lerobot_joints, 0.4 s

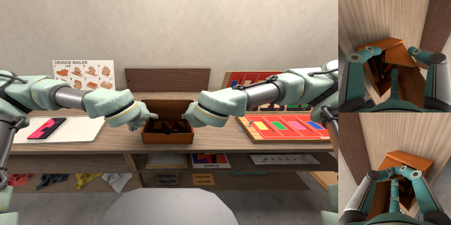R joints 112 31 -99 134 -154 109 98, 496 -103 132, 71 0 -71, -62 47 -62, 0, tips 0 -4 146, 5 4 145, -8 5 145. L joints 107 33 -93 136 -158 115 92, 494 114 136, 71 0 -70, 62 47 63, 67, tips 0 42 146, 36 -21 147, -36 -21 146. Torso joints 253. Base. Head 0 37. Camera 112 0 452, 79 0 -61, 0 -100 0
{"right_j1.pos": 111.8, "right_j2.pos": 30.7, "right_j3.pos": -98.8, "right_j4.pos": 134.4, "right_j5.pos": -153.9, "right_j6.pos": 109.1, "right_j7.pos": 98.4, "right_grip.pos": 0, "right_thumb_x.pos": 0.0, "right_thumb_y.pos": -4.2, "right_thumb_z.pos": 145.6, "right_index_x.pos": 5.0, "right_index_y.pos": 3.7, "right_index_z.pos": 145.4, "right_middle_x.pos": -8.5, "right_middle_y.pos": 5.4, "right_middle_z.pos": 145.3, "left_j1.pos": 107.4, "left_j2.pos": 33.5, "left_j3.pos": -92.8, "left_j4.pos": 135.7, "left_j5.pos": -157.5, "left_j6.pos": 115.0, "left_j7.pos": 91.7, "left_grip.pos": 47, "left_thumb_x.pos": 0.0, "left_thumb_y.pos": 41.7, "left_thumb_z.pos": 146.3, "left_index_x.pos": 35.9, "left_index_y.pos": -20.8, "left_index_z.pos": 146.6, "left_middle_x.pos": -36.2, "left_middle_y.pos": -20.9, "left_middle_z.pos": 146.4, "t1.pos": 252.6, "forward.pos": 0.0, "left.pos": 0.0, "turn_left.pos": 0.0, "pan.pos": 0.1, "tilt.pos": 37.2}

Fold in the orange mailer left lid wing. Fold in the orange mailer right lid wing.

{"right_j1.pos": 111.8, "right_j2.pos": 30.5, "right_j3.pos": -98.9, "right_j4.pos": 134.2, "right_j5.pos": -153.8, "right_j6.pos": 109.0, "right_j7.pos": 98.2, "right_grip.pos": 32, "right_thumb_x.pos": 0.0, "right_thumb_y.pos": 26.1, "right_thumb_z.pos": 120.7, "right_index_x.pos": -29.7, "right_index_y.pos": -17.5, "right_index_z.pos": 107.1, "right_middle_x.pos": 27.8, "right_middle_y.pos": -16.1, "right_middle_z.pos": 109.3, "left_j1.pos": 104.0, "left_j2.pos": 53.1, "left_j3.pos": -81.0, "left_j4.pos": 139.1, "left_j5.pos": -137.6, "left_j6.pos": 92.0, "left_j7.pos": 67.5, "left_grip.pos": 47, "left_thumb_x.pos": 0.0, "left_thumb_y.pos": 40.6, "left_thumb_z.pos": 146.4, "left_index_x.pos": 35.3, "left_index_y.pos": -20.7, "left_index_z.pos": 146.5, "left_middle_x.pos": -36.2, "left_middle_y.pos": -20.8, "left_middle_z.pos": 146.5, "t1.pos": 252.5, "forward.pos": 0.0, "left.pos": 0.1, "turn_left.pos": 0.0, "pan.pos": 0.1, "tilt.pos": 37.2}
